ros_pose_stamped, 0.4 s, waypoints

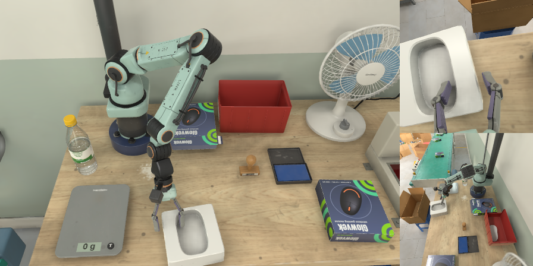R 126 -370 957, 7 -50 -86, -99 -15 0, 52. Camera 181 -805 1714, 4 71 -70, 100 -5 0
pose: {position: {x: 0.1258, y: -0.3704, z: 0.9572}, orientation: {x: 0.731, y: -0.630, z: 0.197, w: 0.171}}
gripper: {position: 0.0521}

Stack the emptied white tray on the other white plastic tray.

pose: {position: {x: 0.1242, y: -0.3621, z: 1.0335}, orientation: {x: 0.731, y: -0.630, z: 0.197, w: 0.171}}
gripper: {position: 0.0920}
